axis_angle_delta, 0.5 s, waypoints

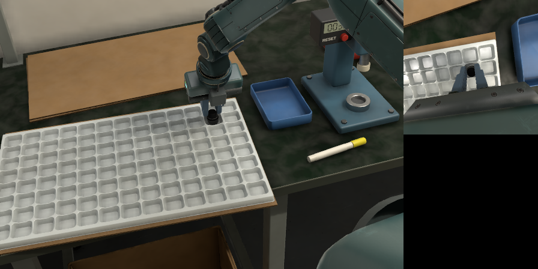R 568 -236 824, 24 -26 -94, -73 -69 0, 19. Camera 83 558 1525, 42 -65 -64, -86 -50 -6

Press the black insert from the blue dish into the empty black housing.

position: -1.0 0.3 -3.2; rotation: 0.44 0.90 -0.01 2.8; gripper: 0.0
